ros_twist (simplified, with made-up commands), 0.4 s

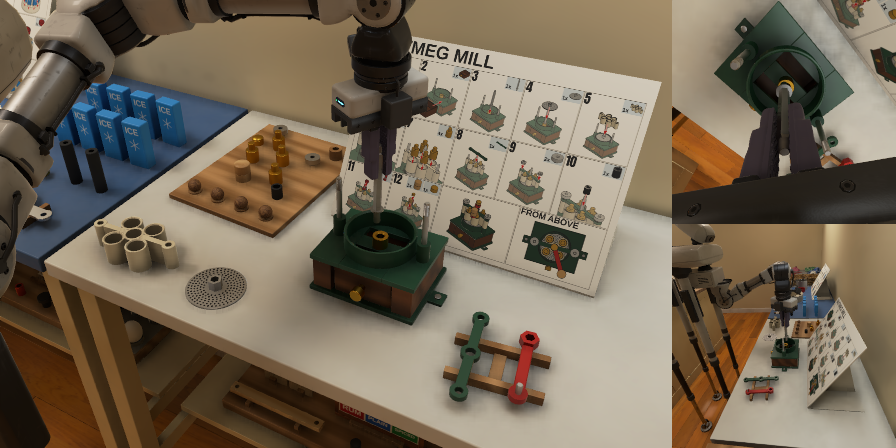R 595 -349 189, 1 0 -100, 77 -64 0, 10. Base. Camera -114 -543 645, 75 27 -60, 33 -95 -1

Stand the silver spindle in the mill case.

twist: {linear: {x: -0.013, y: -0.016, z: -0.018}, angular: {x: 0.00, y: 0.00, z: 0.00}}
gripper: {position: 0.000}
cmd_vel: {linear: {x: 0.000, y: 0.000}, angular: {z: 0.000}}
